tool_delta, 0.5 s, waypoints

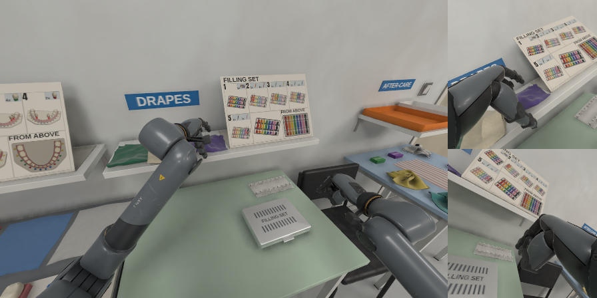R 344 412 426, -20 80 56, 3 -57 82, 0, tips 24 43 81, 23 47 124, 6 44 75, -13 40 67. L -65 257 499, 29 82 49, 3 51 -86, 58, tips 16 4 124, 28 -97 125, 6 -44 75, -13 -40 67. Base. Head 0 30. Camera 1453, 0 50 87, 100 0 0

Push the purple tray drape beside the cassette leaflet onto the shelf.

R500500500t500501500i500501500m500500500r500500501 L498580515509500502510t501505499i500494500m500500500r500500499
